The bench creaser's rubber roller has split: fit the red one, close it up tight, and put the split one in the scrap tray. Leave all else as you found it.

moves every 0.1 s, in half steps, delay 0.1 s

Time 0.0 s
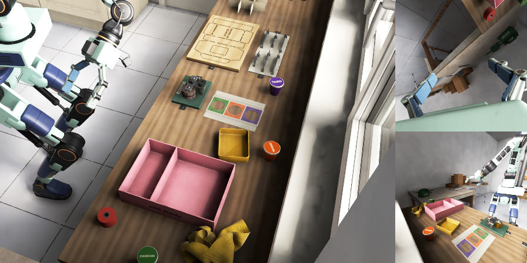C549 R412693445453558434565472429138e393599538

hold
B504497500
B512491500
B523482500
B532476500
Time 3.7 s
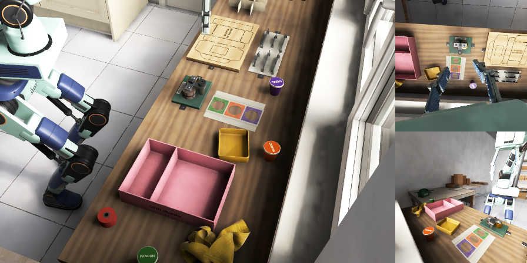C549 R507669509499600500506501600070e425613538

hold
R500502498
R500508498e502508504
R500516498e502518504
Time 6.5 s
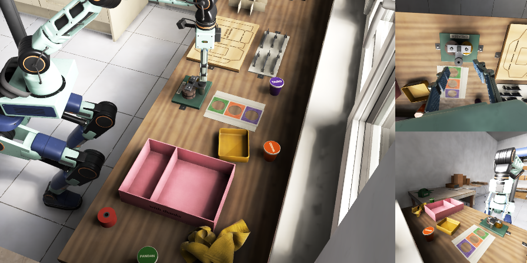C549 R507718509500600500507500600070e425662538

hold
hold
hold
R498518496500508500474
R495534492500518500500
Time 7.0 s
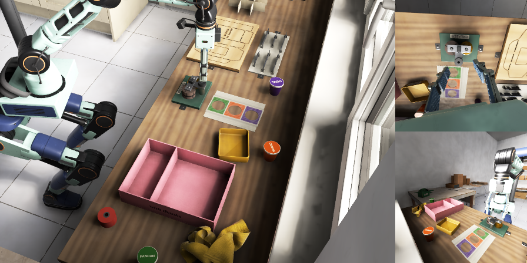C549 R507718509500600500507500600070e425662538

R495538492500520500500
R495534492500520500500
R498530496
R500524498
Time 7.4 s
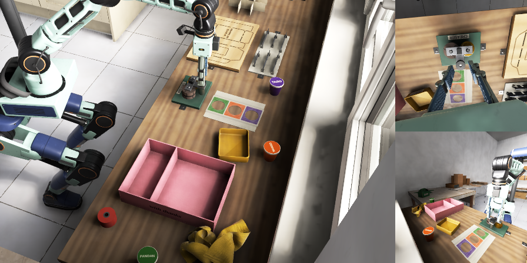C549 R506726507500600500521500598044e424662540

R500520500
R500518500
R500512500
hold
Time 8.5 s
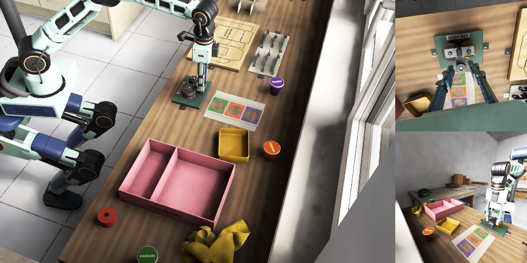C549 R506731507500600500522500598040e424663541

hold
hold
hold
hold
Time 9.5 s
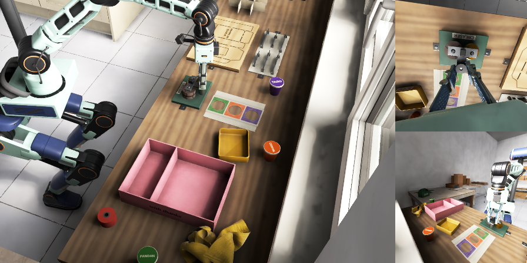C549 R506731507500600500490500600028e424662540

R500500500500394500500
R500500500500394500500
R500500500502392500500
R500500500502394500500
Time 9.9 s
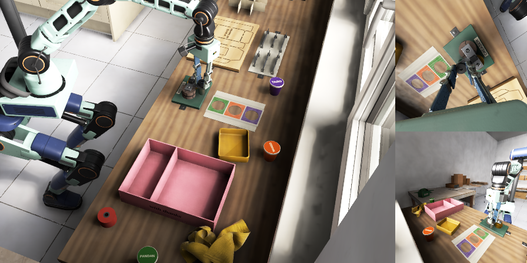C549 R506731507500600500421500561028e422659536

R500500500502394500500e495494488
R500500500502392500500
R500500500502394500500
R500500500502394500500
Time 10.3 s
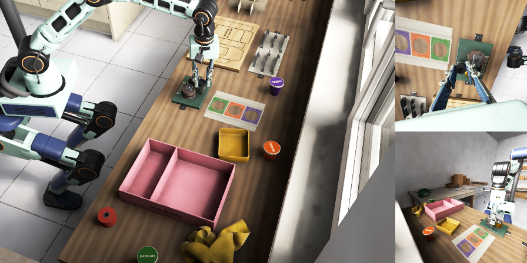C549 R506731507500600500401500484028e422658533

R500500500502392500500
R500500500502392498500
R500500500502394498500
R500500500502392500500
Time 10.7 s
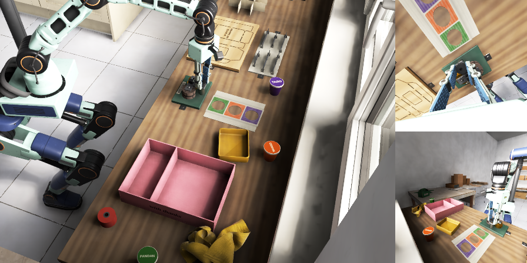C549 R506731507500600500443499418028e421656529

R500500500502394500500
R500500500502394500500
R500500500502394500500
R500500500502394500500
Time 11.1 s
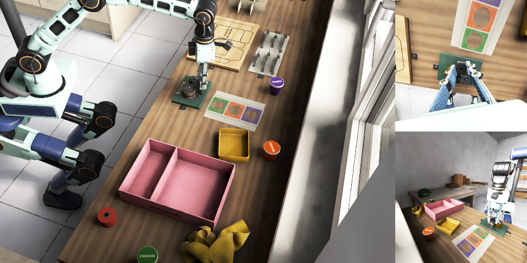C549 R506731507500600499520499402028e420655525

R500500500502394500500
R500500498502394500500e497500486
R500500498504392500500
R500500498502392500500
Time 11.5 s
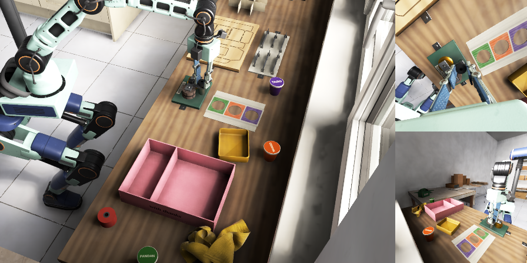C549 R506731507500600499585499447028e419655522

R500500500502394500500
R500500500500394500500
R500500500500394500500
R500500498500392500500
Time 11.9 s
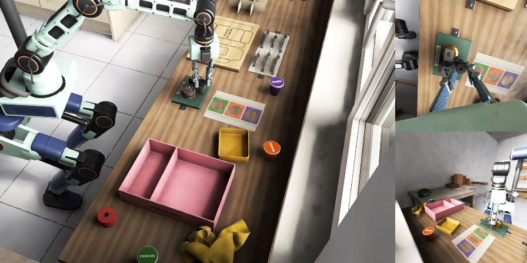C549 R506731507500600500597500525028e418655518

R500500498500394500500
R500500498500398500500
R500500498502424500500
R500500500502454500500
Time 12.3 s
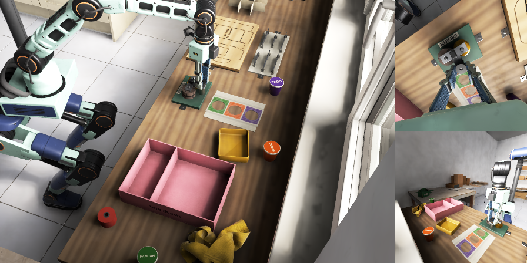C549 R506731507500600500550500587028e418655513

R500500500500464500500
R500500500500466500500
R498502500500468500500e498504476
R498502500500468500500e498516444
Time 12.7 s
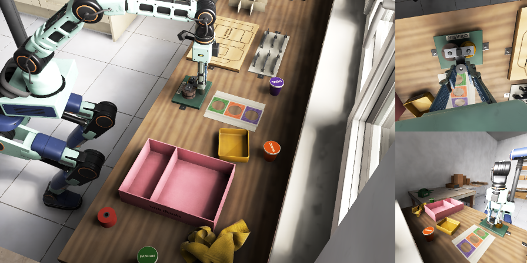C549 R506731507500600500520500598028e418656512

R498500498500476500500e500520440
R500500498502490500500
hold
hold
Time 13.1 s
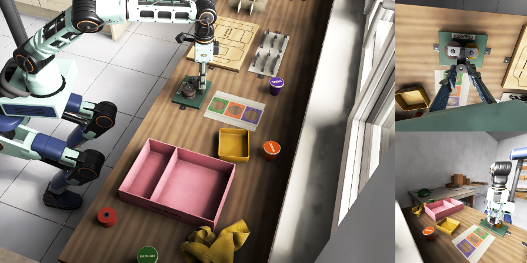C549 R506731507500600500503500600028e418659503

R500500498502500500511
hold
hold
hold
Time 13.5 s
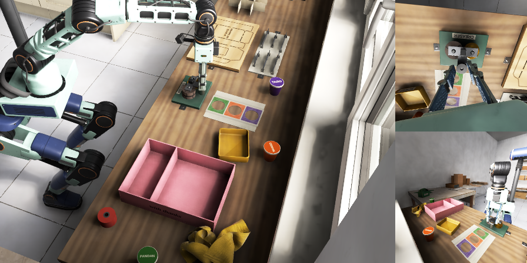C549 R506731507500600500503500600039e418659502

R500492502500508500500
R500482502500524500500
R500480504500552500500
R500490502500582500500
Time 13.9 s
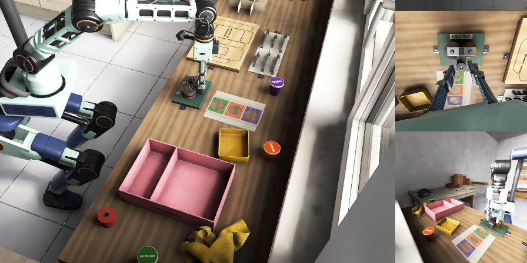C549 R506728507500600500516500599039e418658503

R502496500498602500500
R500500500498608502500
R500500502500610502500
R500500500500608500500
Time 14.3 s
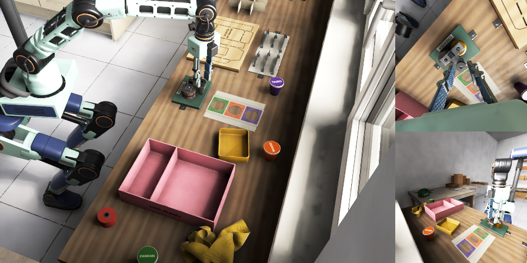C549 R506727507500600500580500560039e418657507

R500500500500610500500
R500500500500608500500
R500502500498608500500
R500500500498608502500
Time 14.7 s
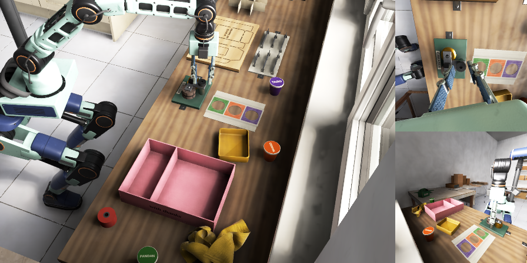C549 R506727507500600500598500482039e418656511

R500500500500610502500
R500500500500608500500
R500500500500608500500
R500500500500608500500
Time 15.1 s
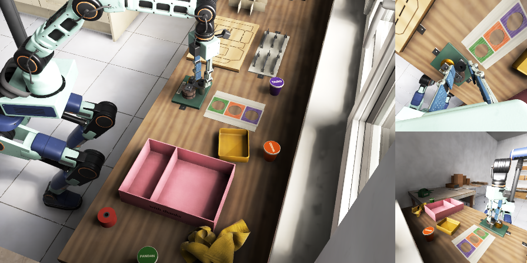C549 R506727507500600500553500415039e418655515

R500500500498608500500
R500500500498608502500
R500500500500608502500
R500502500500610500500
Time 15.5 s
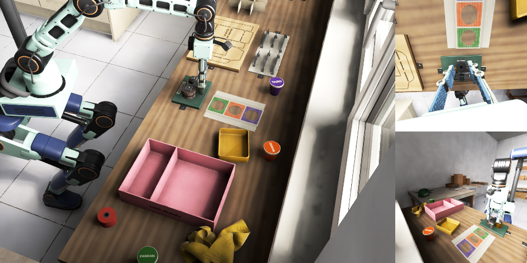C549 R506727507500600500475500403039e419655518

R498500500500610500500
R500500500500608500500
R500500498498608500500
R500500500498608500500
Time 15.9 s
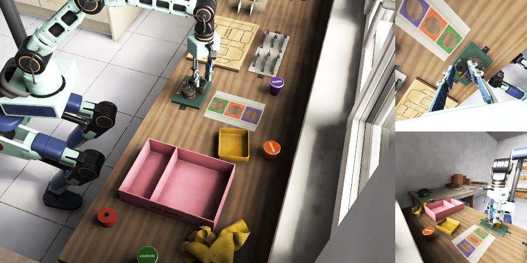C549 R506727507500600500412500453039e419655522

R500500500500608500500
R500500500500610500500
R500500500500608502500
R500500500500610502500
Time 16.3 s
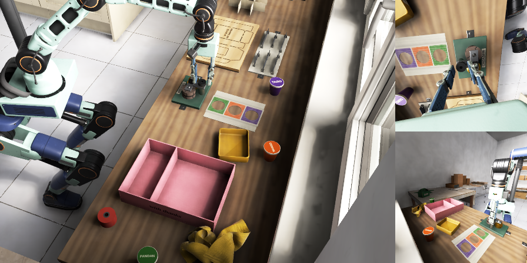C549 R506727507500600500406500533039e420655526

R500500500500608500500
R500500502498610500500
R500500500498608500500
R500502500500608500500
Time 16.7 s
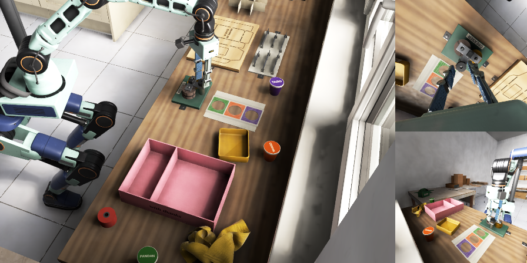C549 R506727507500600500461500592039e421656529

R500506500500592500500
R500518500500564502500
R500520500500536500500e507510520
R500512500500514500500e505508518
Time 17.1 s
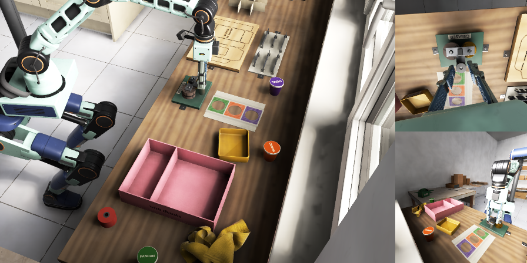C549 R506730507500600500519500598039e421658533

hold
hold
R500498500500500500479
hold
hold
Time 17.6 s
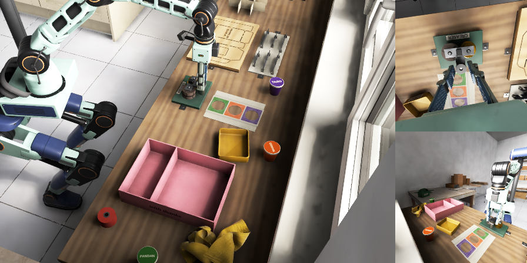C549 R506730507500600500523500597039e422659535

hold
hold
hold
R500500500500476500500
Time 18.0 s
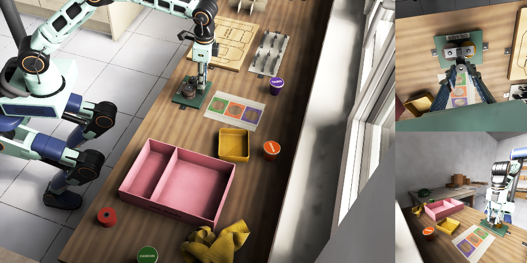C549 R506730507500600500523500597028e422659535

R500500500500432500500
R500500500500402500500
R500500500502394498500
R500500500502394498500
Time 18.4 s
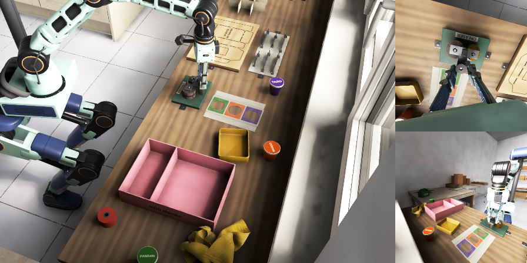C549 R506730507500600500479500598028e422658533

R500500500502394500500
R500500500500394500500
R500500500502392500500
R500498500502394500500
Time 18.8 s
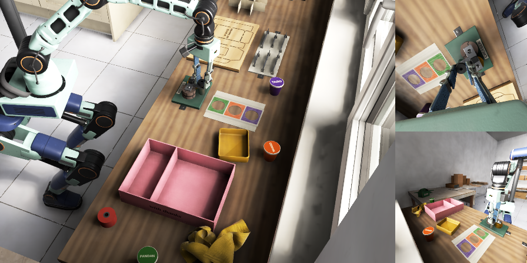C549 R506730507500600500415500552028e420656529

R500498500502394500500
R500498500502394500500
R500498500502394500500
R500498500502394500500
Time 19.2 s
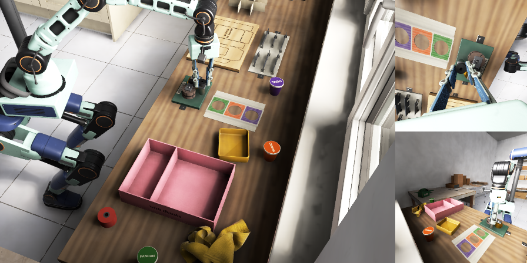C549 R506730507500600500403500475028e420656525

R500498500502394500500
R500498500502394498500
R500498500502394498500
R500498500502394500500
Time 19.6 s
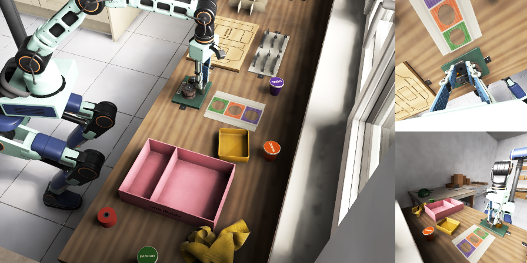C549 R506730507500600499452499412028e419655522

R500498500502392500500
R500498500502394500500
R500496500502394500500
R500496500502394500500
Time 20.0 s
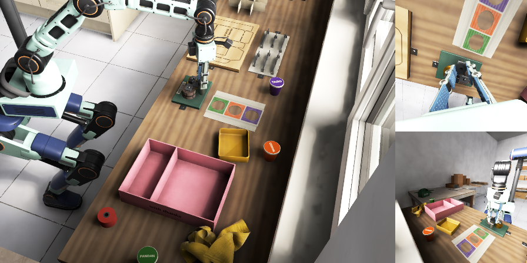C549 R506730507500600499530499405028e419655518

R500496500502394500500
R500496500504394500500
R500496500502392500500
R500496500502394500500
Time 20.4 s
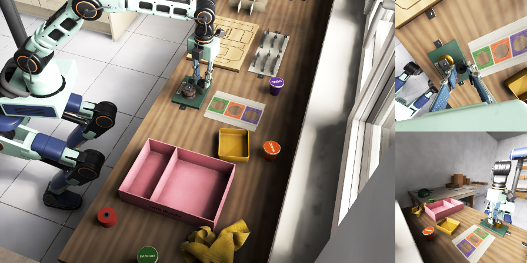C549 R506730507500600500590499456028e418655514

R500496500502392502500
R500496500500394500500
R500496500500392500500
R500496500500392500500
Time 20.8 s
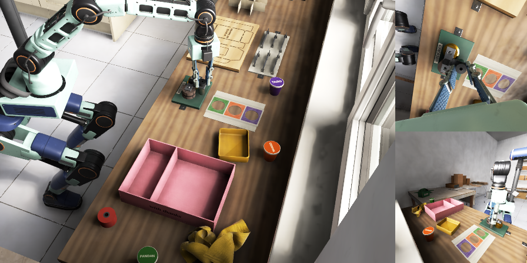C549 R506730507500600500594500534028e418656510

R500496500500394500500
R500494500502402500500
R500494500502418500500
R500494500500430500500
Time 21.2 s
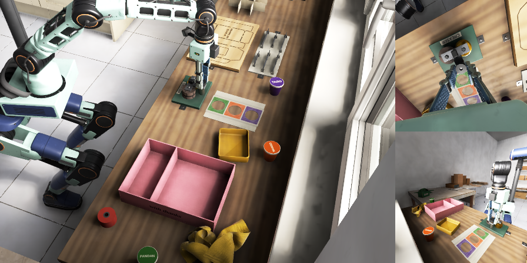C549 R506730507500600500542500591028e418657506

R500494500500444500500e499510478
R500494500502468500500
hold
hold
